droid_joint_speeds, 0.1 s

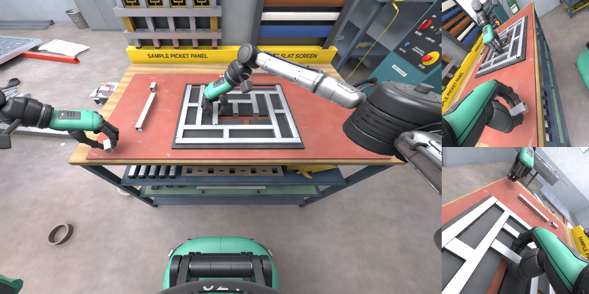R joints 93 17 -83 59 109 -63 -57, 617 20 30, 1 0 -100, 0 100 0, 19, tips 15 30 124, 24 64 125, 7 64 125, -10 43 56, -22 42 51. L joints 41 93 -39 106 121 -55 -60, 460 359 46, 0 0 -100, -48 88 0, 16, tips 15 -31 124, 24 -62 125, 6 -62 125, -10 -40 62, -21 -40 56. Torso joints 144. Base. Head 0 41. Camera 193 0 427, 56 0 -83, 0 -100 0

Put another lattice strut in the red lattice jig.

[0.06, 0.02, 0.03, 0.04, 0.00, -0.06, 0.06, 0.76, 0.000, -0.014, 0.000, 0.000, 0.012, 0.001, 0.001, 0.012, 0.001, 0.000, 0.000, 0.000, 0.000, 0.000, 0.000, 0.07, 0.08, 0.09, 0.03, 0.07, -0.13, 0.07, 0.99, 0.000, 0.000, 0.000, 0.000, 0.000, 0.000, 0.000, 0.000, 0.000, 0.000, 0.002, -0.012, 0.000, 0.000, 0.000, 0.000, 0.000, 0.000, 0.00, 0.00, 0.00]
